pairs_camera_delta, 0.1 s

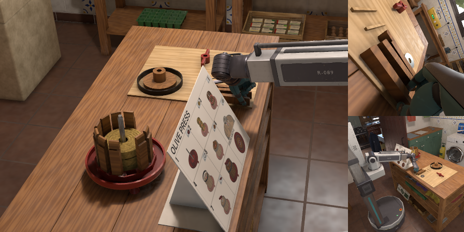R 245 -56 1964, 38 80 47, 25 -57 78, 4, tips 15 35 122, 15 70 122, 7 37 86, -8 31 78, -18 32 70. Base. Camera 1137, -5 -81 -58

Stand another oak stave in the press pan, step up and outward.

position x=+0 y=+0 z=+0 grip=-1 thumb thumb_x=+0 thumb_y=+1 thumb_z=-1 index index_x=+0 index_y=+1 index_z=+0 middle middle_x=+0 middle_y=+0 middle_z=-1 ring ring_x=+0 ring_y=+0 ring_z=-1 little little_x=+0 little_y=+0 little_z=+1 | base forward=+0 left=+0 turn_left=+0.0
